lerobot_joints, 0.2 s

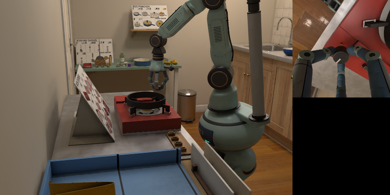R joints 41 -6 131 10 47 -48, 227 -196 137, 0 0 -100, 100 3 0, 29, tips 0 -23 145, 19 11 146, -21 12 146. Torso joints 180. Base. Camera 763 1221 535, -30 -91 -29, -95 31 0
{"j1.pos": 40.6, "j2.pos": -6.3, "j3.pos": 131.2, "j4.pos": 9.6, "j5.pos": 47.3, "j6.pos": -48.5, "grip.pos": 21, "thumb_x.pos": 0.0, "thumb_y.pos": -22.7, "thumb_z.pos": 145.4, "index_x.pos": 18.9, "index_y.pos": 10.6, "index_z.pos": 146.2, "middle_x.pos": -20.8, "middle_y.pos": 11.7, "middle_z.pos": 145.9, "t1.pos": 180.0, "forward.pos": 0.0, "left.pos": 0.0, "turn_left.pos": 0.0}

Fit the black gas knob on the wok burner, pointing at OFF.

{"j1.pos": 40.5, "j2.pos": -6.1, "j3.pos": 131.1, "j4.pos": 9.6, "j5.pos": 47.2, "j6.pos": -48.3, "grip.pos": 10, "thumb_x.pos": 0.0, "thumb_y.pos": -3.4, "thumb_z.pos": 136.4, "index_x.pos": -8.2, "index_y.pos": -4.4, "index_z.pos": 129.1, "middle_x.pos": 7.0, "middle_y.pos": -2.6, "middle_z.pos": 128.9, "t1.pos": 180.0, "forward.pos": -0.1, "left.pos": -0.2, "turn_left.pos": 0.0}
